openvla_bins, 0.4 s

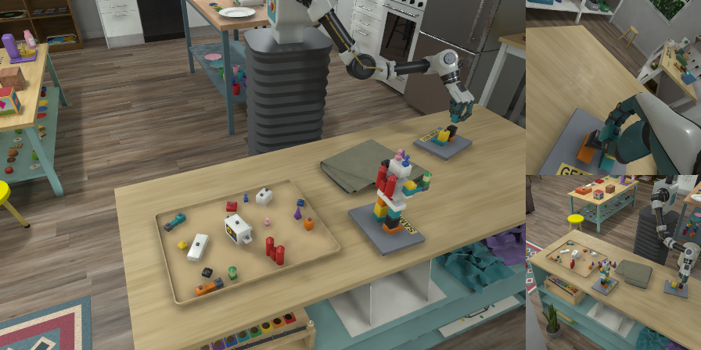R 761 -230 1430, 3 79 61, 55 50 -67, 20, tips 15 28 125, 24 62 126, 7 63 125, -10 43 56, -22 42 51. Base. Camera 833, -1 -79 -62

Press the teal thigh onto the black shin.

126 133 130 130 123 127 12 128 134 125 127 125 126 128 125 126 128 128 128 128 128 128 128 128 128
